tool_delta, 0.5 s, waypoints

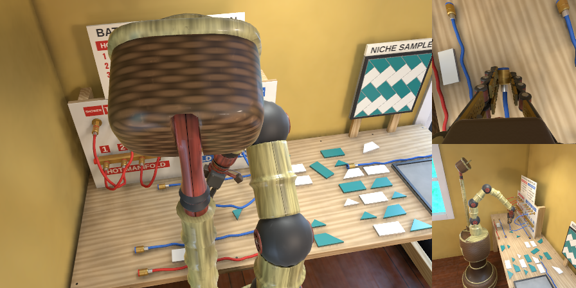R -84 972 872, -40 92 -6, 5 9 99, 22. Base. Camera 1057, -2 62 78, 100 3 0

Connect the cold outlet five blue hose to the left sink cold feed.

R510565367467505565478
